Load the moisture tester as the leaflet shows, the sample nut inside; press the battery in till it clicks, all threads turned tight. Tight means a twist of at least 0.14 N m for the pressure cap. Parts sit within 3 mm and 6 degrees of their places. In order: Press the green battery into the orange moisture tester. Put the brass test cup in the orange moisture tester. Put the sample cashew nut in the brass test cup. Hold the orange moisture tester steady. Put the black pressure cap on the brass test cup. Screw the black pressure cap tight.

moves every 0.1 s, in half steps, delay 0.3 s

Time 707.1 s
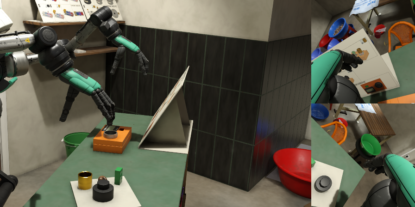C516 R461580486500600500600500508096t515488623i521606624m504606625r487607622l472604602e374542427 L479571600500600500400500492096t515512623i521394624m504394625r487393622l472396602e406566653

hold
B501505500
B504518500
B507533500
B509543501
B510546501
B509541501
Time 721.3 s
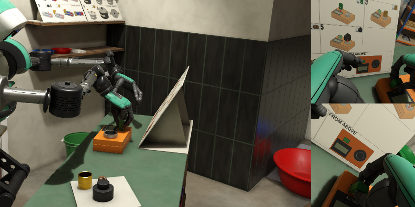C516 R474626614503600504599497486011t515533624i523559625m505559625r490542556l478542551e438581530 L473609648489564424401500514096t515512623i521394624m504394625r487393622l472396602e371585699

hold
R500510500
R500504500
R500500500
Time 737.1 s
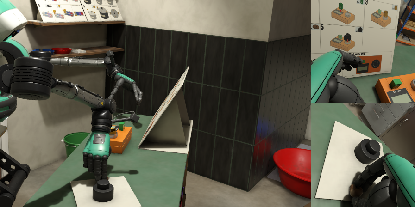C516 R468639523500600499499499400016t515524625i524556626m506553626r490540566l479539559e428556483 L473609648489564424401500514096t515512623i521394624m504394625r487393622l472396602e371584700

R499426526500488500500l500500498
R498428552500478500500r500501498l500501498
R499442577500468500500t501509498r500501498e510466546
R497464593500462500500t502508498e515470556
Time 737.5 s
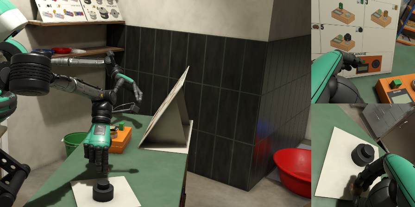C516 R468630525500600500502500400014t515526625i524557626m506553625r490540562l479539556e427554482 L473609648489564424401500514096t515512623i521394624m504394625r487393622l472396602e371584700

R497482600500460500500
R496494601502458501500
R498498603502456501500
R498500603500456500500t501509499r500501499e516498569
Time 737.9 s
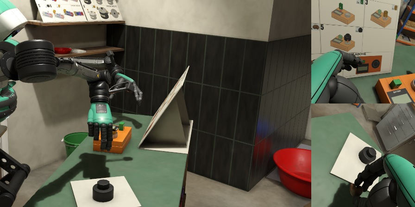C516 R467619542500600499526499404014t515525625i524557626m506553625r490541560l479540554e429547491 L473609648489564424401500514096t515512623i521394624m504394625r487393622l472396602e371584700

R498500603501458498500t501510499i498493498l500501499e510494570
R497500600503458499500t501510498r500501498e507498561
R497502597502460501500l500501499e507506558
R498504591500462500500l500500499e503504560
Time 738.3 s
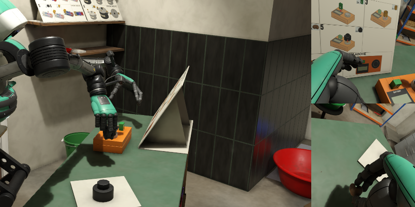C516 R467619565499600499556499417014t516525625i524557626m506553625r490541559l479540554e433546505 L473609648489564424401500514096t515512623i521394624m504394625r487393622l472396602e371584700

R498506584501464498500
R499510562503474499500
R498514538503484499500
R499510516
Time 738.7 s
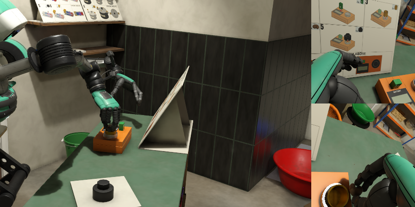C516 R466620586499600499578500437014t516525625i524557626m506553626r490542558l478541553e434547520 L473610648489564424401500514096t515512623i521394624m504394625r487393622l472396602e371584700

R501502503501498498500t500508499i499494498m500498499
Rr499500501l501500501
hold
R501500498t501508498i499495498r500500502l500499501
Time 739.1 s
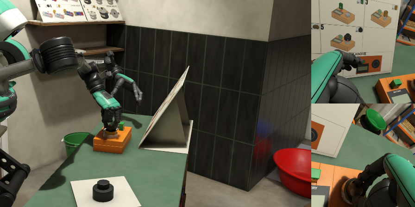C516 R465622593499600499584500446014t516525625i524557626m506553626r490542558l478541552e435549526 L473609648489564424401500514096t515512623i521394624m504394625r487393622l472396602e371584700

R502500494t501507498l500499501
R502500489
R501500488
R501500488t501507499r500499501l500500501
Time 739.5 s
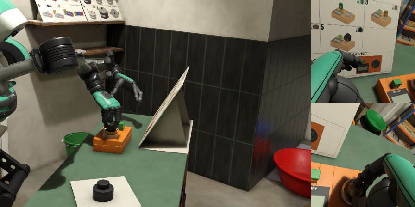C516 R466622593500600500584500446015t515525625i525556626m506553626r490542559l478541554e435549526 L473610648489564424401500514096t515512623i521394624m504394625r487393622l472396602e371584700

Rm500498499
hold
Rt502507499i499496499r500500501l501500501
hold
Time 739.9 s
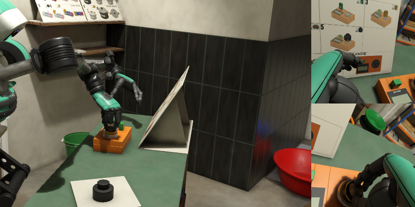C516 R466622591500600500584500446015t515525625i525556626m506553625r490541560l478540555e435548523 L473609648489564424401500514096t515512623i521394624m504394625r487393622l472396602e371584700

Rt501505499i499497499m500499499
Rt500502500i500499500m500499500l499500500
R501500498t499500500i500501500m500501500r500500499l499500499
Rt499499500m500502500
